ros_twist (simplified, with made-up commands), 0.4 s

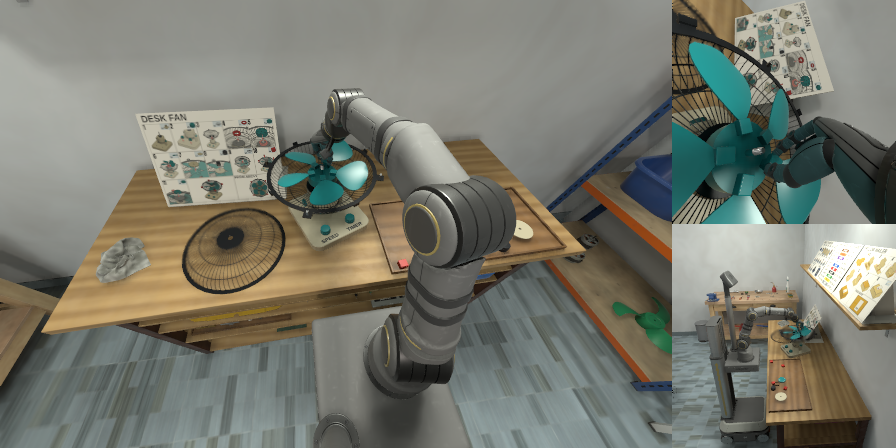R 550 95 208, 12 -21 -97, 80 60 -3, 4, tips 17 27 105, 19 49 106, 5 38 53. Base. Head -9 53. Camera 13 148 607, 60 -9 -79, -15 -99 0

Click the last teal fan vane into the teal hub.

twist: {linear: {x: -0.003, y: -0.008, z: -0.007}, angular: {x: 0.15, y: -0.03, z: 0.00}}
gripper: {position: 0.000}
thumb: {thumb_x: 0.000, thumb_y: 0.000, thumb_z: 0.000}
index: {index_x: 0.000, index_y: 0.000, index_z: 0.000}
middle: {middle_x: 0.000, middle_y: 0.000, middle_z: 0.000}
cmd_vel: {linear: {x: 0.000, y: 0.000}, angular: {z: 0.000}}
head: {pan: 0.00, tilt: 0.00}
